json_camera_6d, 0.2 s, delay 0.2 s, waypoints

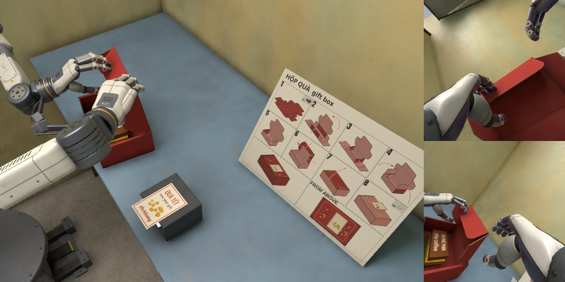R -208 -85 798, 9 9 99, 12 -99 8, 60, tips 15 9 124, 21 84 125, 4 84 125, -12 84 122, -28 87 109. L -311 -181 981, 86 0 52, -36 71 60, 61, tips 15 -9 125, 21 -81 125, 4 -88 126, -13 -85 122, -27 -86 109. Camera 1604, -1 -65 -76
{"right": {"position": [-0.208, -0.085, 0.798], "rotation": [-0.988, -0.113, 0.101, 0.121, -0.990, 0.076], "gripper": 0.060, "thumb": [0.015, 0.009, 0.124], "index": [0.021, 0.084, 0.125], "middle": [0.004, 0.084, 0.125], "ring": [-0.012, 0.084, 0.122], "little": [-0.028, 0.087, 0.109]}, "left": {"position": [-0.311, -0.181, 0.981], "rotation": [0.367, 0.702, -0.610, -0.364, 0.712, 0.600], "gripper": 0.061, "thumb": [0.015, -0.009, 0.125], "index": [0.021, -0.081, 0.125], "middle": [0.004, -0.088, 0.126], "ring": [-0.013, -0.085, 0.122], "little": [-0.027, -0.086, 0.109]}}

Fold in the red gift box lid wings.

{"right": {"position": [-0.207, -0.085, 0.799], "rotation": [-0.989, -0.114, 0.099, 0.122, -0.989, 0.087], "gripper": 0.059, "thumb": [0.015, 0.010, 0.124], "index": [0.020, 0.084, 0.125], "middle": [0.004, 0.084, 0.125], "ring": [-0.012, 0.085, 0.122], "little": [-0.028, 0.087, 0.109]}, "left": {"position": [-0.307, -0.175, 0.993], "rotation": [0.367, 0.706, -0.606, -0.463, 0.704, 0.539], "gripper": 0.057, "thumb": [0.015, -0.009, 0.125], "index": [0.021, -0.078, 0.125], "middle": [0.004, -0.082, 0.125], "ring": [-0.013, -0.085, 0.122], "little": [-0.027, -0.087, 0.109]}}
